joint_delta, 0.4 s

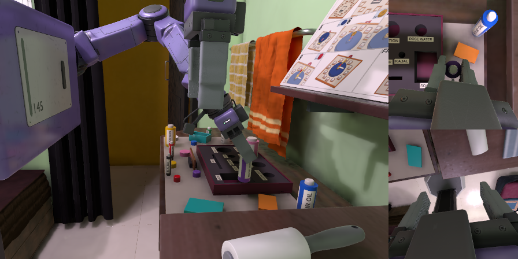R joints 151 46 54 119 -19 -101 89, 390 -167 297, 0 0 -100, 0 -100 0, 94. L joints 119 23 55 111 53 61 -109, 543 39 133, 56 -9 -82, -17 -99 0, 28. Torso joints 683. Base. Camera 331 -499 333, 14 96 -25, 99 -14 4

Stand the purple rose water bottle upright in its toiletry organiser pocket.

L486527480362579475394494 B500500500
